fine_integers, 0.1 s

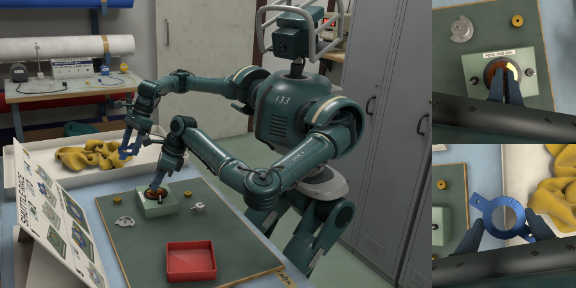R 505 -261 112, 40 7 -92, 14 -99 -2, 71. L 499 -30 80, 37 -19 -91, -44 -90 0, 5. Base. Camera 847 957 659, -45 -80 -39, -88 48 3
50461,-26066,11202,-30224,-2135,-6337,7090,49868,-2999,7990,29005,-6736,6214,466,0,0,0

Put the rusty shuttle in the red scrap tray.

50453,-26063,11228,-30223,-2135,-6343,6092,49863,-2999,8445,29010,-6741,6225,44,0,0,0
